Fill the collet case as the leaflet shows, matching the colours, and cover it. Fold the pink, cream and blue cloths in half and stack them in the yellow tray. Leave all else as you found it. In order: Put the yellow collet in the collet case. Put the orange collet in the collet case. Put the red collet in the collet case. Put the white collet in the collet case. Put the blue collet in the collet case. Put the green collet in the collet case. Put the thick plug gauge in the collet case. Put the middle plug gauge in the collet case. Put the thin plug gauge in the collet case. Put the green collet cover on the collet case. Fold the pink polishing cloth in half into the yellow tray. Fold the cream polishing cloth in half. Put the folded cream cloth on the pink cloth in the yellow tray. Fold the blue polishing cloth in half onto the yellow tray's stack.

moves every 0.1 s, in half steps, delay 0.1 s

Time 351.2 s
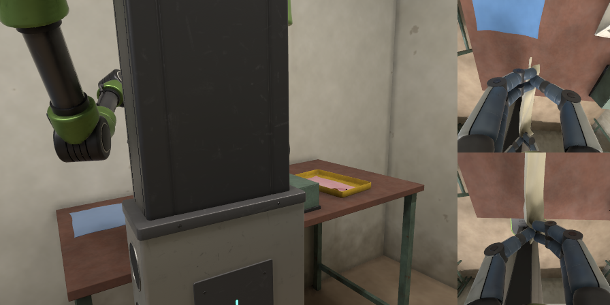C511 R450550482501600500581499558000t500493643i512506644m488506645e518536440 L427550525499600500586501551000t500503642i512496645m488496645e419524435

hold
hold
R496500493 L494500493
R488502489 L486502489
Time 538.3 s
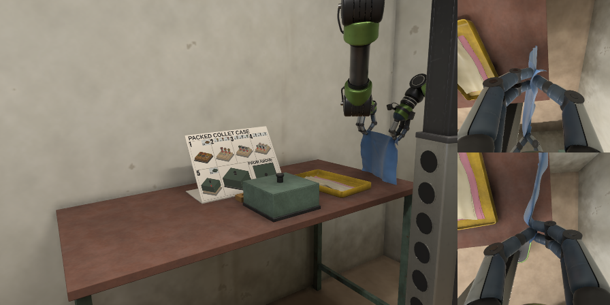C511 R681562613493595531588492546000t500494642i512506644m488506644e719534523 L668561658500600500596500527000t500507642i512491645m488492645e623520572

R502466499485520513500 L516466504
R502468499484520511500 L513468502500506500500
R502470499486518510500 L509470502
R500472500488516508500 L506472500500504500500
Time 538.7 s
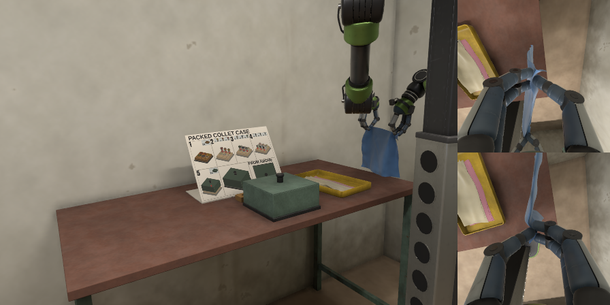C511 R682557613489597524593502536000t500494642i512506644m488506644e717534526 L671556659500600500597500523000t500507642i512491645m488492645e625518575

R499476498490514507500 L504476499
R499478498490512507500 L501480498
R499482498492508507500 L499484498
R499486498493506504500 L499486498
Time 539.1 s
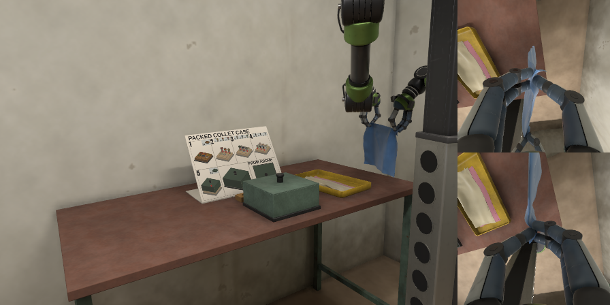C511 R682553613487597518596508527000t500494642i512506644m488506644e716535529 L672553659500600500598500521000t500507642i512491645m488492645e626517576

hold
hold
hold
hold
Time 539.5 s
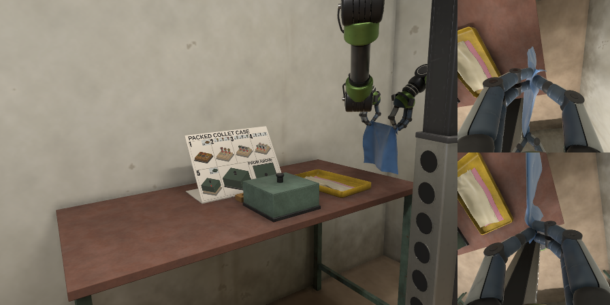C511 R682551613485598515596511524000t500494642i512506644m488506644e715535531 L672551659500600500598500521000t500507642i512491645m488492645e626517577

hold
hold
R497498497
hold
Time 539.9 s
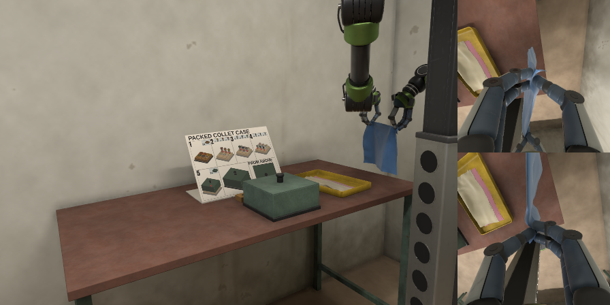C511 R682551613485598515596511524000t500494642i512506644m488506644e715535531 L672551659500600500598500521000t500507642i512491645m488492645e626517577

hold
hold
hold
hold
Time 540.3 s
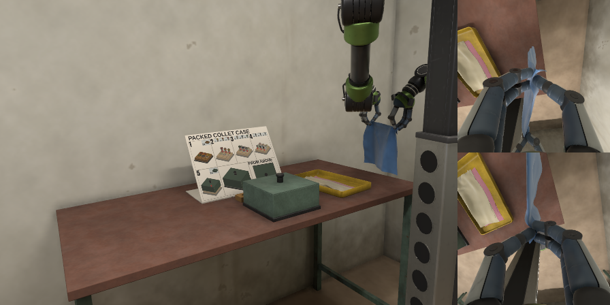C511 R682551613485598515596511524000t500494642i512506644m488506644e715535531 L672551659500600500598500521000t500507642i512491645m488492645e626517577

B500500502
B500500512
B500500527
B500500544
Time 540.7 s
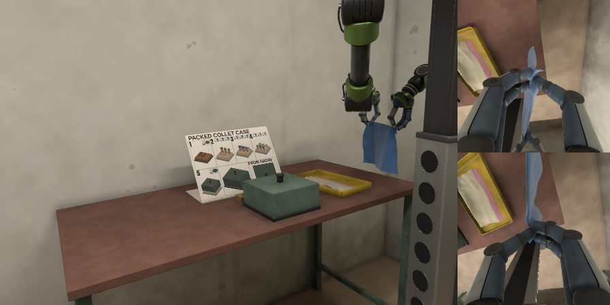C511 R681551613485598515596511526000t500494642i512506644m488506644e715535532 L670551659499600500597500523000t500507642i512491645m488492645e625517576

B500500557
B500500565
B500500567
B500500564
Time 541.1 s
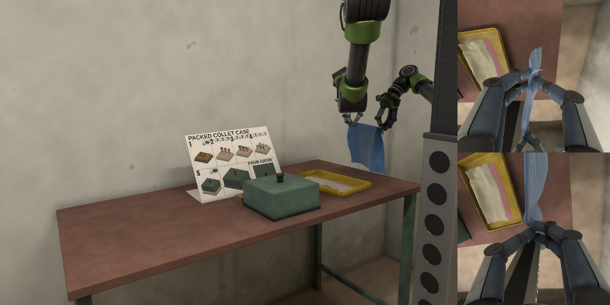C511 R665551615483598513591511540000t500494642i512506644m488506644e712535540 L647551659499600500593500538000t500507642i512491645m488492645e615517569

B500500557
B500500544
Rt500512494 B500500528
B500500512
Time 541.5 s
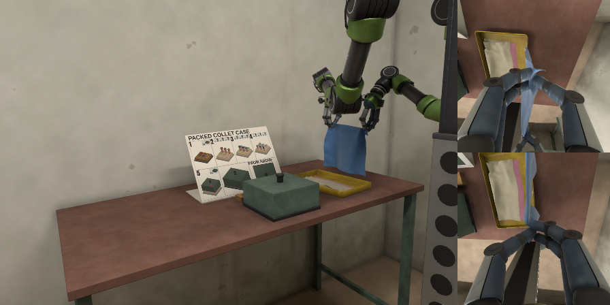C511 R648551614481598510583511555000t500494642i512506644m488506644e707535547 L623551654500600500585500553000t500507642i512491645m488492645e607517561

hold
hold
hold
hold
